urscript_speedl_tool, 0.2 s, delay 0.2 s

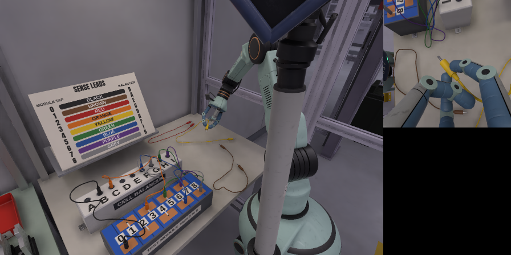R 97 539 861, -43 76 -48, -16 47 87, 21, tips 0 29 102, 13 6 146, -11 5 145. Base. Camera 742, 2 54 84, 100 -3 0

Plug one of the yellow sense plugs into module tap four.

speedl(in_tool([0.114, -0.109, 0.015, -0.03, -0.14, -1.08]), a=5)
rq_move(245)
set_thumb([0.000, 0.000, 0.000])
set_index([0.000, 0.000, 0.000])
set_middle([0.000, 0.000, 0.000])
set_base([0.000, 0.000, 0.00])
